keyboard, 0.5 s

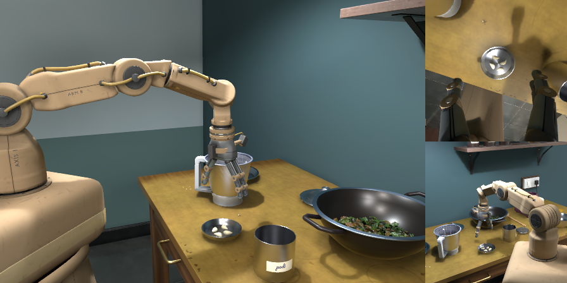R 25 314 806, 2 100 3, 74 1 -67, 106, tips 0 -63 122, 10 62 123, -10 62 123. Camera 1220, 0 24 97, 100 0 0

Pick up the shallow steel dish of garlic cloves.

> d2 f18 q7
